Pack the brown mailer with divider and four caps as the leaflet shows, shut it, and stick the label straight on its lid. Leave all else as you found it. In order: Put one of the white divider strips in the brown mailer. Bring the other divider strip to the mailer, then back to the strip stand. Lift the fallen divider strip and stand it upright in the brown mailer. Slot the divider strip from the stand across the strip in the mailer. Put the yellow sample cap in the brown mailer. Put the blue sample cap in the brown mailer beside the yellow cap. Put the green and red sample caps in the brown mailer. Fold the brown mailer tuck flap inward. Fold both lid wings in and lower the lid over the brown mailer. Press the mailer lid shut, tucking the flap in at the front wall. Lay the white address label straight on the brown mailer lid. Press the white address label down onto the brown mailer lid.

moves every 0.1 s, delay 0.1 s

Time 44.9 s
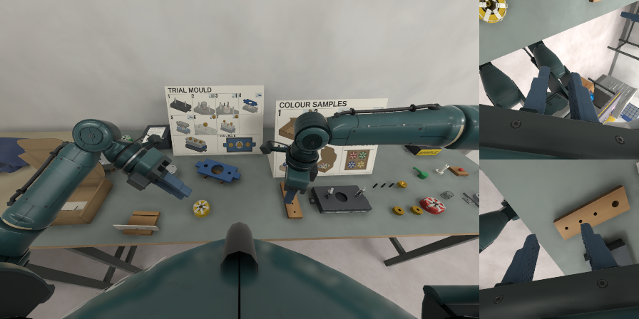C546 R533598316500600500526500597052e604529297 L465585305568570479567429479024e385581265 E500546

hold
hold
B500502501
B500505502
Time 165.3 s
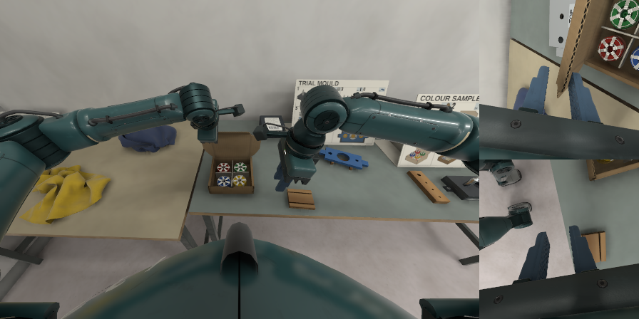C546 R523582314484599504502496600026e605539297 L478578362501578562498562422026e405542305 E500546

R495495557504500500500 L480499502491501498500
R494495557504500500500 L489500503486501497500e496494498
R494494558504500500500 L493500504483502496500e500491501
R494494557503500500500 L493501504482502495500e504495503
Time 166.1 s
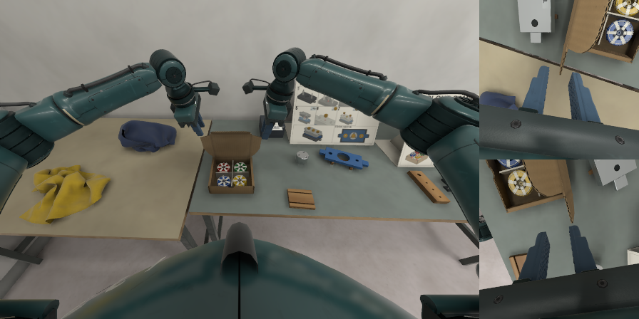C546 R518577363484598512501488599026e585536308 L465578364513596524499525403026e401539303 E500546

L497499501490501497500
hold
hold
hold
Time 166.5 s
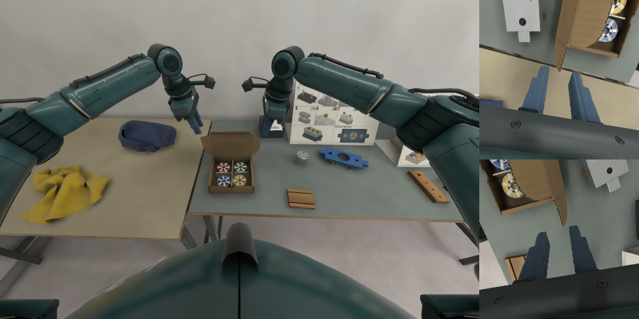C546 R517577364484598513501488599026e583535309 L464577365517598512499513401026e404539305 E500546

R497508503504500500500 L501509500503498501500
R493515505508499500500 L502517500505497501500
R493518505507498500500 L502520500505497500500
R495515504505499500500e500504500 L502516501504498500500
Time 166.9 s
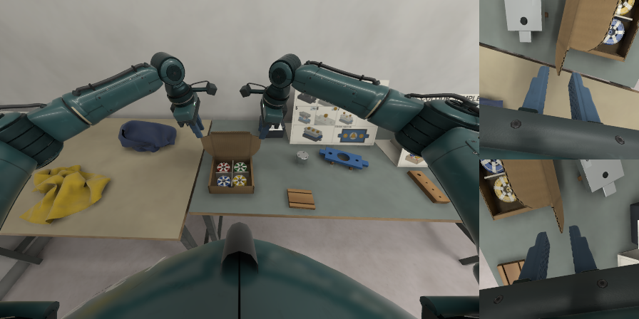C546 R516581365484597519501481598026e584537309 L465582365515597517501517401026e403541304 E500546

R497514503 L502515501
R498512503 L502514502
R498513503 L502514503
R498512503 L502512503
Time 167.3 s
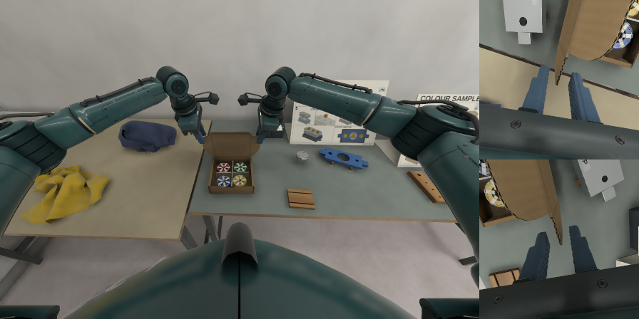C546 R514587367484596522500478597026e583539309 L466588366515597520502520402026e403544303 E500546

R499507501 L501507502
R500502500
hold
R500500500500500500495 L500500499500499500495
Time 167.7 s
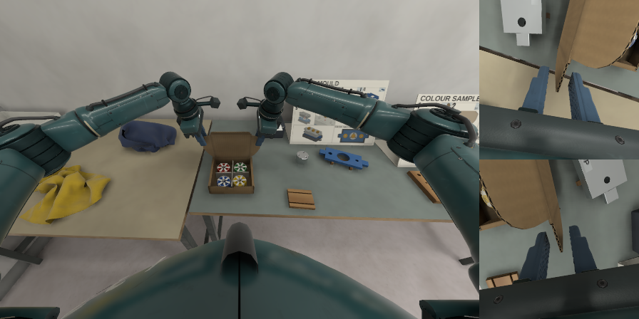C546 R514590367484596522500478597026e582541309 L466591366515597520502520402026e403545303 E500546

hold
R500500500500500500495 L500500500500500500495
R500500500500500500495
R500500500500500500495 L500500500500500500495
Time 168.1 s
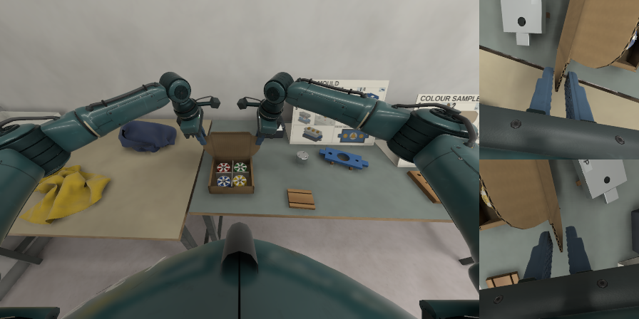C546 R514590367484596522500478597016e582541309 L466591366515597520503520402016e403545303 E500546

R500500500500500500495
R500500500500500500496 L500500500500500500497
R500500500500500500497
L500500500500500500497
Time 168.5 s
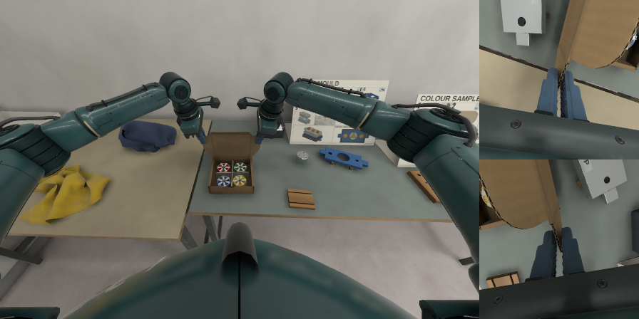C546 R514590367484596522500478597006e582541309 L466591366515597520503520402006e403545303 E500546

R500500500500500500497
hold
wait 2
L500500500499500500505
R500500500500500500505
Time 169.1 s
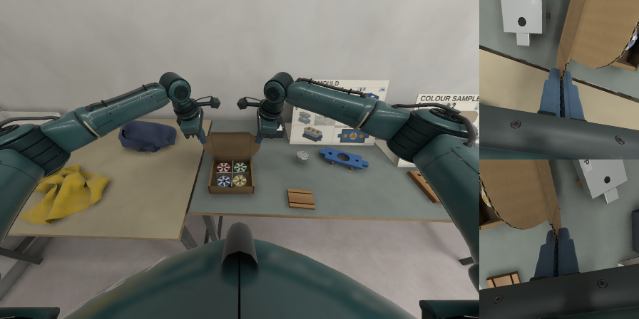C546 R514590367484596522500478598002e582541309 L466591366515597520503520402002e403546303 E500546

hold
hold
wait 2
R500501497503505502500 L501501496502495498500
R500502493505511503500 L501502493504489497500
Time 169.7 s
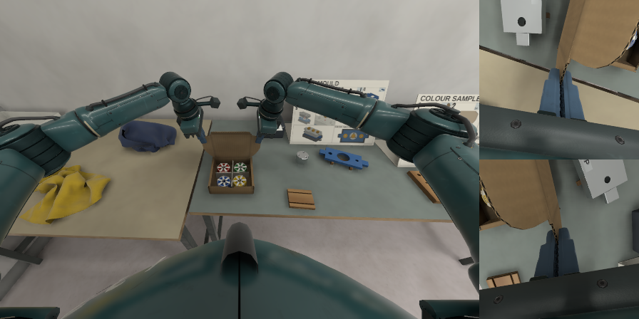C546 R514590367484596522500478598002e582541309 L466591366515597520503520402002e403546303 E500546

R500503491506513504500 L502502491505487496500
R499504491505513504500 L501502491505487496500
R499504492505513505500 L502503492505487495500e490502493
R498504492505514505500 L502503492504486495500
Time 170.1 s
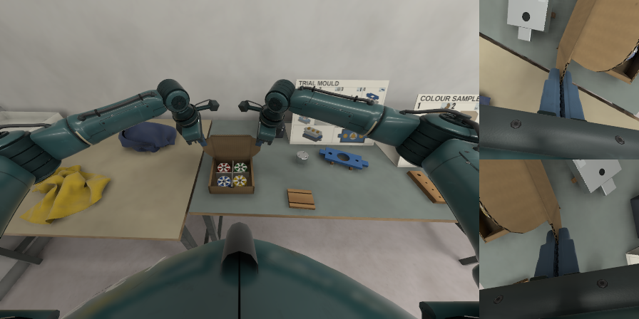C546 R514591365484594531516472595002e587543307 L466592363515595529518526405002e399547300 E500546

R498504492505514505500 L502503492504487495500
R498505492505513505500 L502503492504487495500
R498505492505513506500e505503497 L502503492505487495500
R498505492505513506500e505503497 L503504492505487494500
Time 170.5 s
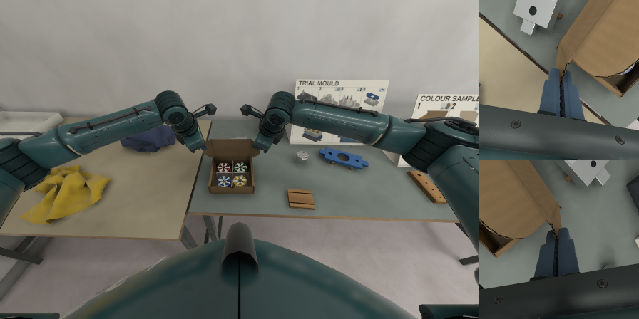C546 R514592361485589542539466586002e590545305 L467593360514590540541532414002e395549297 E500546

R497505492505513506500e501508498 L503504493504487494500
R497505493505513506500 L502504493504487494500
R497505493505513506500 L503504493504487494500
R497506493505512507500 L503505493505487493500
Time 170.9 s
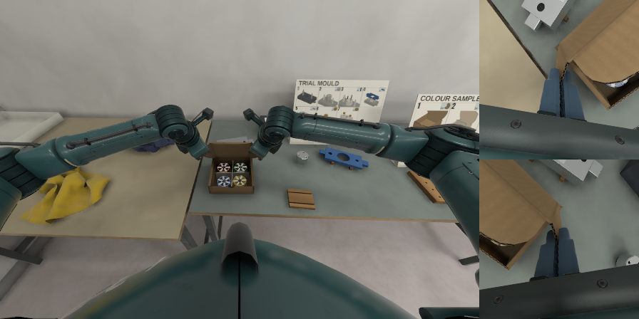C546 R513594358487585552558464573002e592548304 L467595356513585550559534427002e393552295 E500546

R497506493505512507500 L503505494505488493500
R497506494505512507500 L503505494504488493500
R497506494505512507500 L503505494504488493500
R496506494505512508500 L503505494504488493500
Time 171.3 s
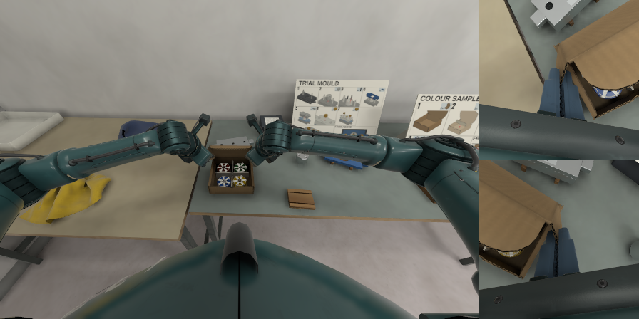C546 R512595355489579560574466558002e592553303 L468597354511580559574533442002e393557293 E500546

R496506494505512508500 L503505494504488492500
R496506495505512508500 L503506494504488492500
R496506495505512508500 L504506495505489492500
R496506495505511508500 L504506495505489492500
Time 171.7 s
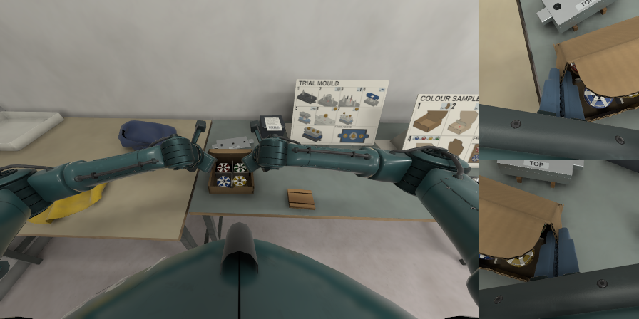C546 R511598353492573568587471541002e590559302 L469599351508574567587528459002e393563291 E500546

R496506495505511509500e495512498 L504505495504489492500e504510498
R496507495505511509500 L504506495505489491500
R496507496505511509500 L504506496505490491500
R496507496505510509500 L504506496505490491500
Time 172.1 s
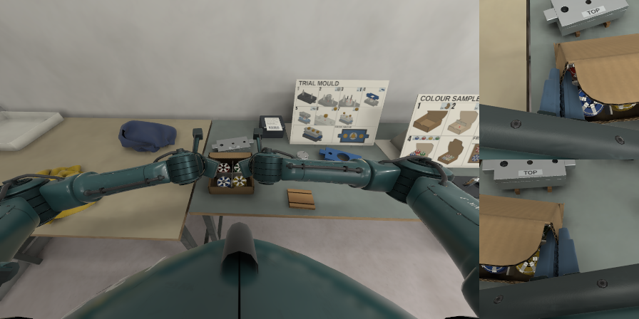C546 R510600351495566575595481524002e588564301 L471601349505567574595520476002e395568290 E500546

R496507496505510510500 L504506496505490491500
R496507496505510509500 L504506496505490491500
R496507496505509509500 L504507496504491491500
R496510497504508508500 L504509497504492490500
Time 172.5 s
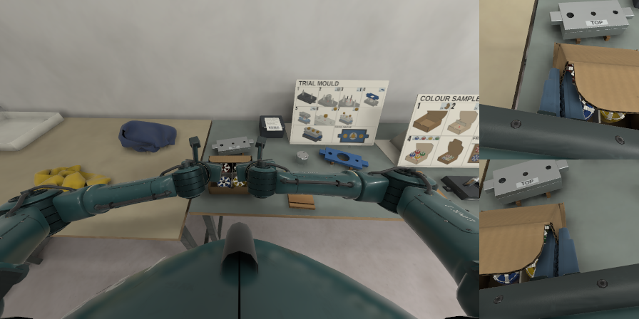C546 R508601349498559581599493508002e585571299 L472602348501560580599508492003e398574288 E500546

R497512496504506507500 L505511496504492490505
R497513496504506507500 L506513495504492491505
R498515495503503504500 L506515495504495494505
R499509498504501501505 L502509498505498498505
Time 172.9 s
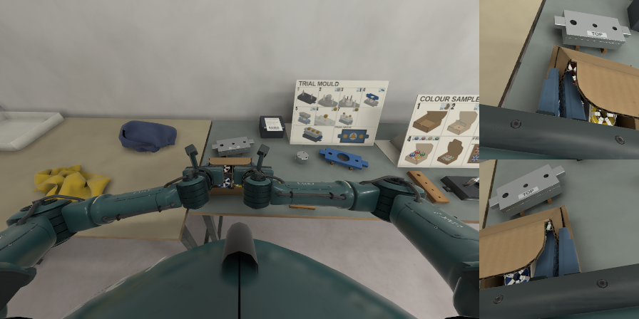C546 R507602349500553585600504498003e583576297 L473603347500554584600497503004e400580285 E500546

R499508497504500500500e500502498 L501508498504501500500
R499508497504500500500 L501507498504501501500
R499507498503499500500 L500507498504501501500
R499507498503499500500 L500507498504500500500e499502498
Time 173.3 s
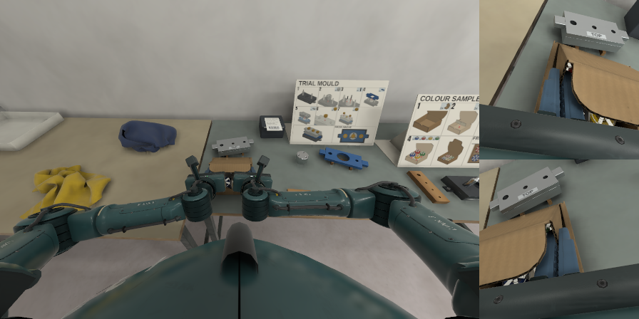C546 R507606347501545589600507496002e582578295 L473607345498546589600493506002e400583282 E500546

R500507498504500499500 L500507498504500500500
R500507498504500499500 L500508498504500501500
R499507498504500500500 L500507498504501501500
R499507498504500500500 L500507498504501500500
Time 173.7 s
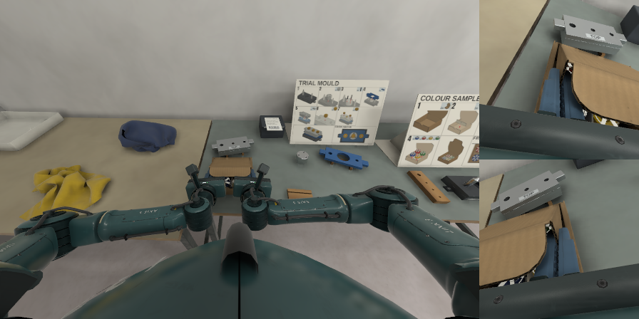C546 R507608346501538592600507496002e582580294 L473609344498539592600492505002e400584281 E500546

R499507498504499500500 L501507499504500500500
R499507498503499500500 L501507499504500500500
R499507499503500500500 L501507499504500500500
R499507499504500500500 L500507499504500500500
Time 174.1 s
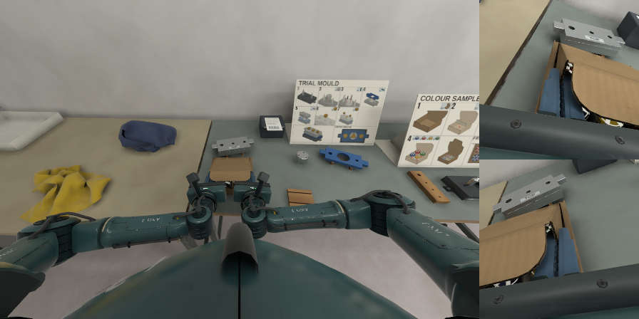C546 R507610345500531595600508497002e582582292 L473612344498531595600492504002e401586278 E500546

R499507499504499500500 L500507499504500500500
R499506499504499500500 L501507498504500500500
R499504499 L501505499
hold
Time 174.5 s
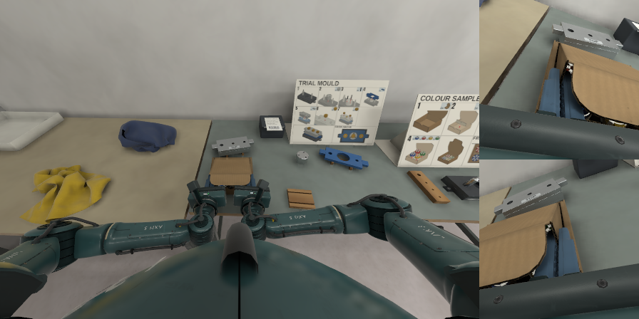C546 R507613345500523597600508498002e581584291 L473614343498523597600492504002e401588277 E500546

hold
R499501499499500500510
hold
hold
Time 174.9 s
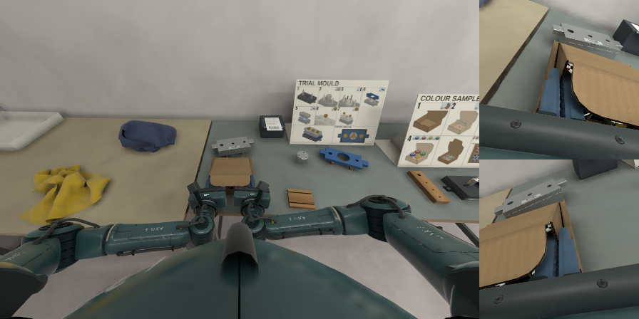C546 R507613345500522597600508498007e580585291 L473614343498522597600491504002e401588276 E500546

hold
hold
hold
R500498495e500498501
R500495483e501500499
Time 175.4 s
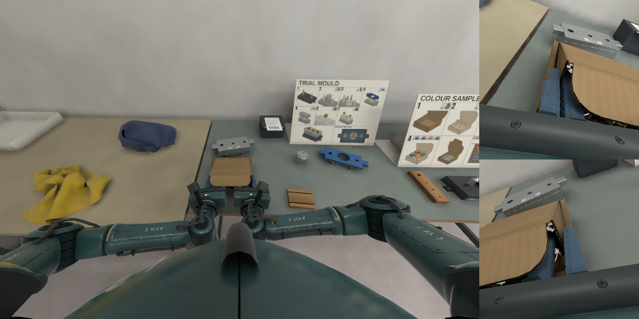C546 R507613344500523597600508498012e580585291 L473614343498522597600491504002e402588276 E500546

R504493476e505501496
R511493476
R521491485499499500503 L500501500499500501500
R529488498497498500500
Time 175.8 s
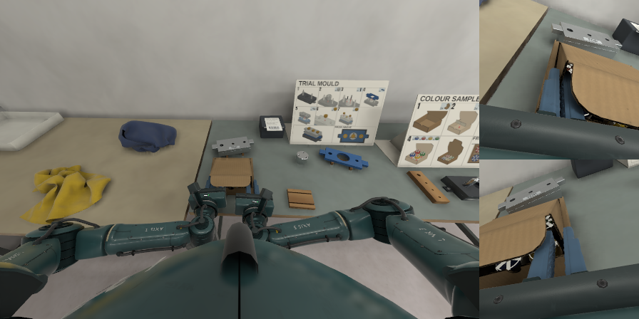C546 R509611336500523597600508498012e583585289 L474615343499523597600491503002e402588276 E500546

R527486508494496500508
R515485513491492499500e530471503
R505484515488490499510e525467507 L499501500
R501483517486489499500
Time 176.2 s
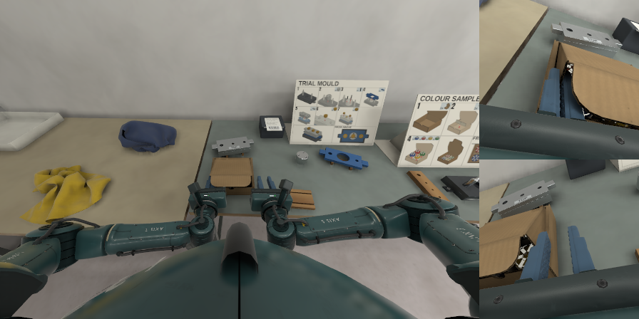C546 R518606337495530595600508503023e597576288 L474615343499523597600492503002e401588277 E500546

R499483517486488499510
R497485516486488500500
R494488516486488500509
R492492516486489499500
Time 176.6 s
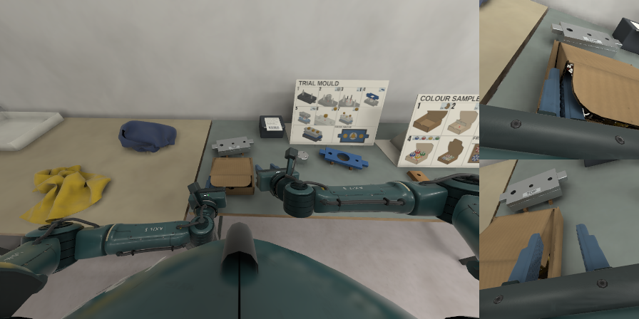C546 R518598345478550584598509520042e605562290 L474614343499523597600492503002e401588277 E500546

R489496516486489499507
R486499516486488499500
R483502517486488500506
R480507516486488500500e485481517
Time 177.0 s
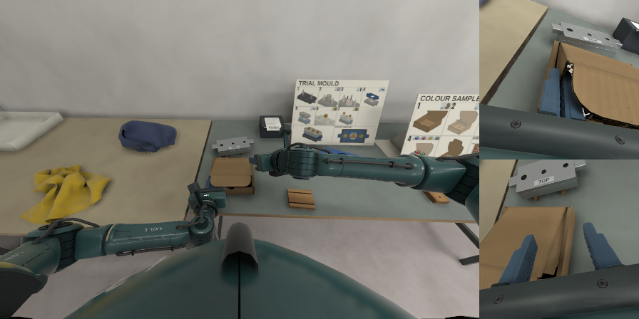C546 R514596352466565568593513534057e605552294 L474614343499523597600492503002e401588277 E500546

R478510516485488499507e478483520
R477511516485488499500
R476512516486489499506
R476511516487489499500
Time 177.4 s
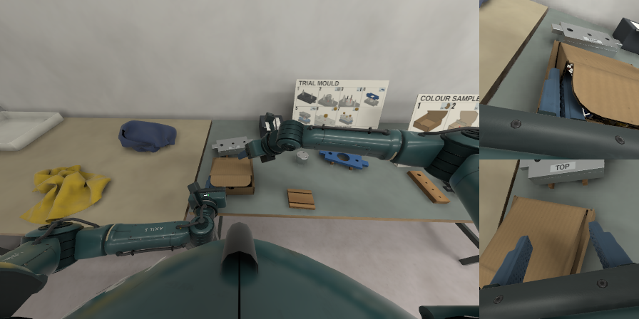C546 R504599359456578545586521547070e596546302 L474614343499523597600492503002e401588276 E500546

R476511515486488499507
R477510515486488500500
R478510515486488500506
R478510516487489499500
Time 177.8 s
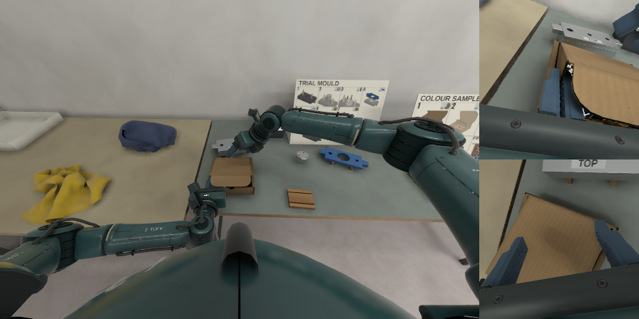C546 R494603366452585521577530556083e581547309 L474614343499523597600492503002e401588276 E500546

R481508512490491499500
R491504506495495500500
hold
hold
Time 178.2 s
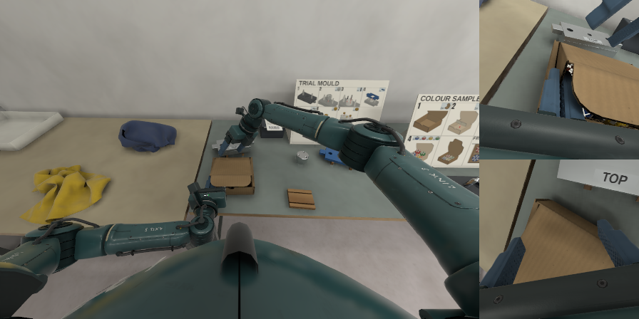C546 R487607370450587501570539560089e563551312 L474614343499523597600492503002e401588276 E500546

hold
R500508499501501500500
R500515497
R501519496501501500500
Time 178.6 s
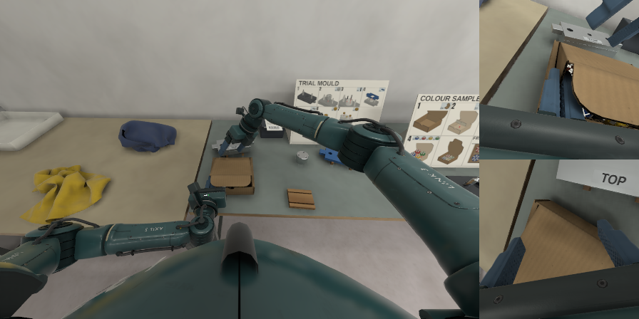C546 R487607370450587502570539560089e563551312 L474614343499523597600492503002e401588277 E500546

R501517496501502500500
R500511495
R500506495
hold
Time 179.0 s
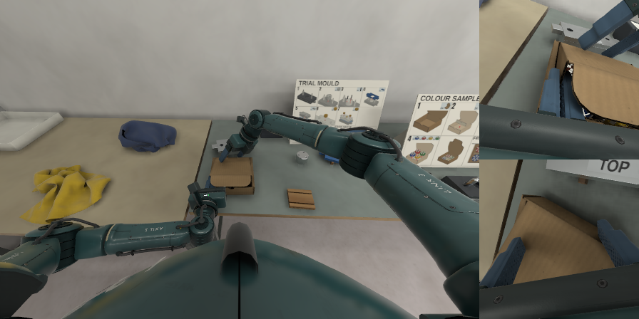C546 R487614368450587504571538559090e565555311 L474614343499523597600492503002e401588277 E500546

hold
R499501498
hold
L500501501499500500510
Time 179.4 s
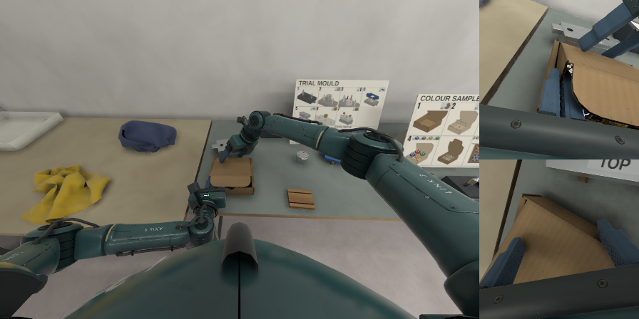C546 R487615368450587505571538559090e565555311 L474614343499523597600492503002e401588276 E500546

hold
hold
hold
hold
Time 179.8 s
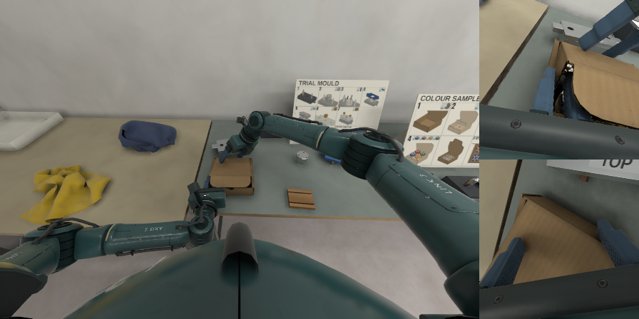C546 R487614367450587504571538559090e566555311 L473615343499523597600492503012e401588276 E500546

hold
L500499498
L500497487
L500494475500500499500e496502493
L500493465e495503490
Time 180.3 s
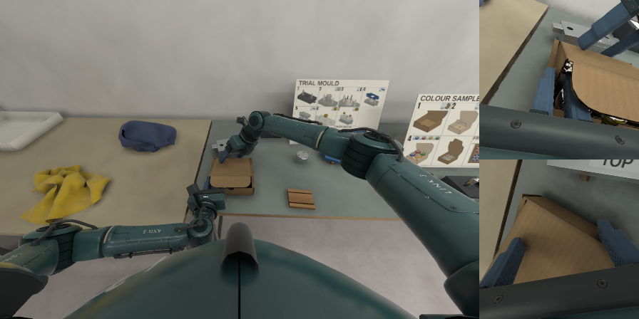C546 R487615367450587504571538559090e565555311 L474614339499524597600492503012e401588276 E500546

L500492462e496505488
L501492460499500500500e498507487
L503492463497500500503e501507490
L505496477491501499500
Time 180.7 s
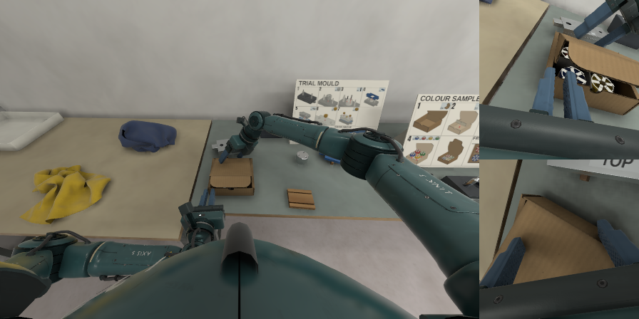C546 R487615367450587504571538559090e565555311 L474610323499525597600491503014e399590271 E500546

L508500493485502498495
L510503500482502498500
L510504501482502498500
L510503501481502498500
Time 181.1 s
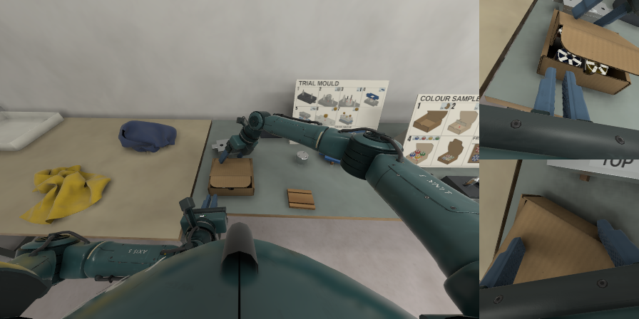C546 R487615367450587504571538559090e565555311 L477610319503545589599490502010e400591271 E500546

L510502501481503498500e507496513
L511502500481503498500e508495514
L510503500482503498503e508496513
L510503500481502498500
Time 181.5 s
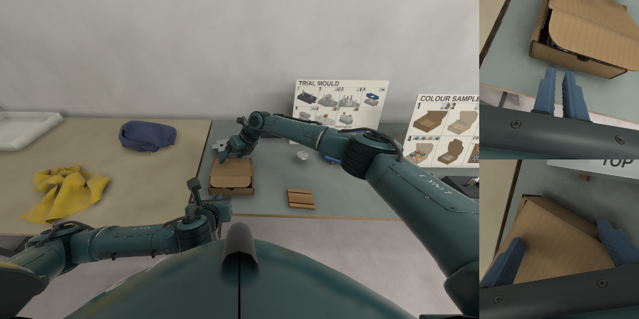C546 R487615367450587504571538559090e565555311 L482612319507568573599488502010e403590276 E500546

L510502500481502498497
L510501499481503498500
L510501499481503498500
L510502498482502498500
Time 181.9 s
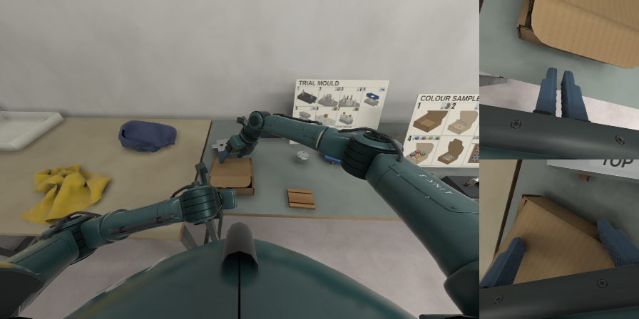C546 R487615367450587504571538559090e565555311 L486612319512585552599486501008e408589281 E500546

L510502498482502498500
L510500498481503498500
L510500499481503498497
L510500499482502498500e512495511
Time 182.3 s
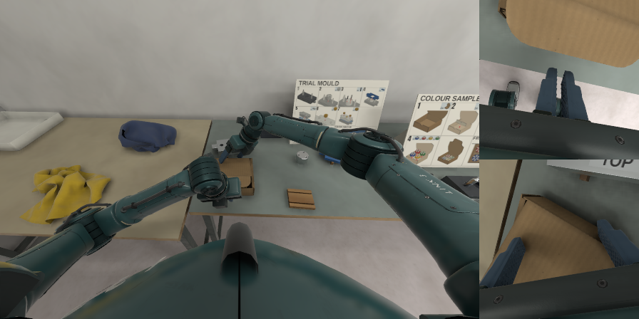C546 R487615367450587504571538559090e565555311 L490612318515594530599484502008e413589285 E500546

L510499498482502498497e509490514
L510499498482503498500e508487516
L510499498481503498500e507487516
L510498498481503497500e508486515
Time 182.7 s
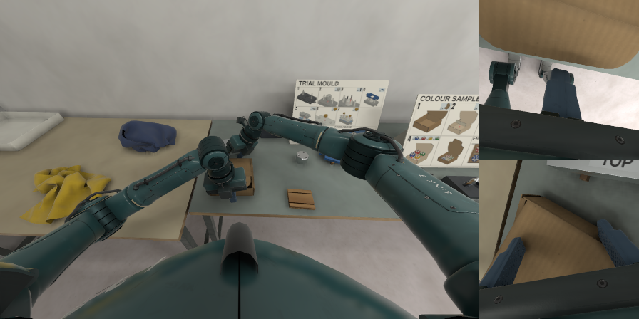C546 R487615367450587504571538559090e565555311 L494612318518598499598482503000e418585291 E500546

L509498499483502498500e508487514
L505499499490501499500e505492508
Le501497503
hold
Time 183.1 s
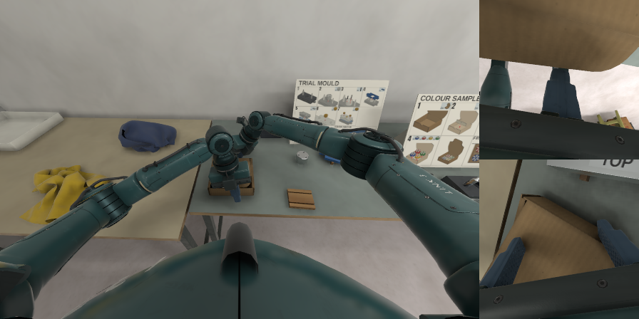C546 R487615367450587504571538559090e565555311 L497612317520596479598480504000e421580296 E500546

L500500500500500500500
L500500502
L500499508
L499499513500500499500
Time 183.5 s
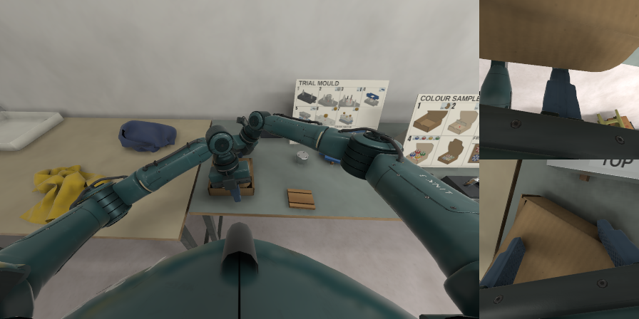C546 R487615367450587504571538559090e565555311 L497612318520596479598480504000e421580296 E500546

L499501514501500499500
L499504511503500500500
L500507508504500500500
R500501499 L500509508506500500500
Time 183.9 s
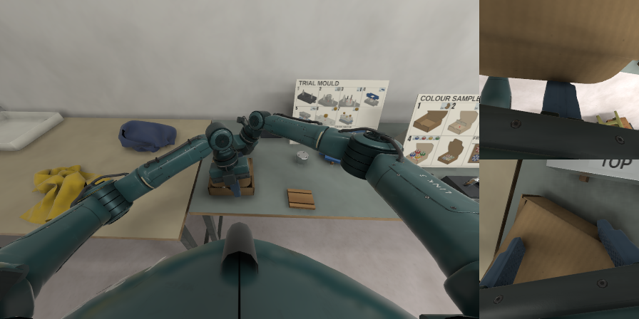C546 R487614368450587504571538559090e565555311 L497612322521596480598479504000e422579297 E500546

L499509509506500500500
L499508510507500500500
R500502499 L499506512507500500500
R500503499 L499503514507500500500
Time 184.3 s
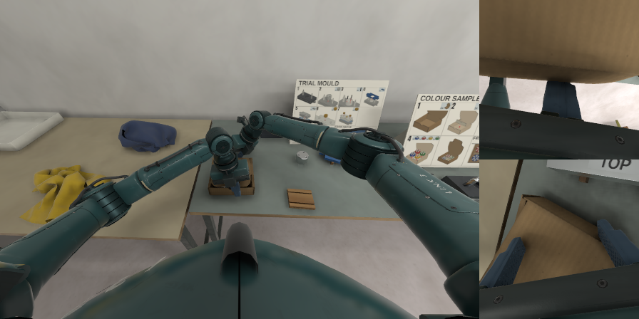C546 R487614368450586504571538559090e565555311 L497616325521597489598479502000e421580296 E500546

R500504498 L499501515507500500500
R500505497 L499500516507499500500
L499499516505499500500
R500507497 L499498515503500500500
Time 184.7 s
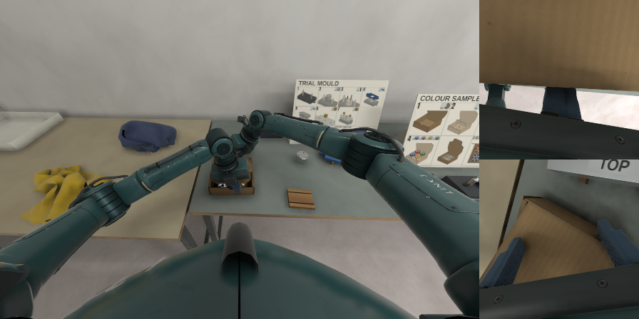C546 R487614368449586505571539559089e566555311 L497617330521598498598479500000e420579297 E500546

hold
L500499504
hold
hold
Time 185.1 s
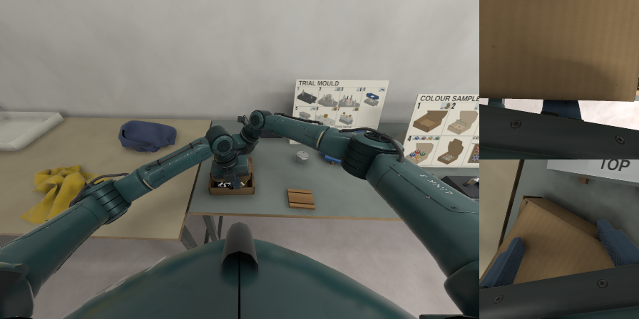C546 R487614368449586504571539559090e566555311 L497617333521598499598479500000e421579297 E500546

hold
R500509497
R500510497
R500512497
R500513497
